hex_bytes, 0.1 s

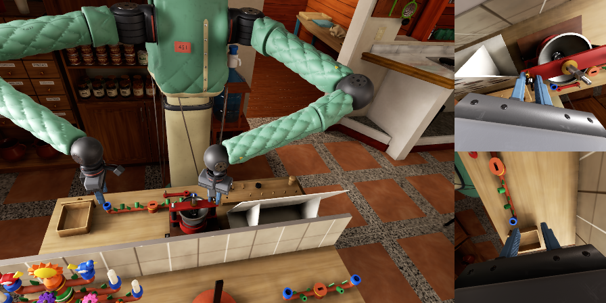R -382 763 610, 0 100 0, 20 0 -98, 43. L 17 767 620, 0 100 0, -94 0 34, 19. Base. Camera 975, 6 65 76, 100 -9 0

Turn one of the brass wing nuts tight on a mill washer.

8008008008008008009C4800800800800800800AB3800800800
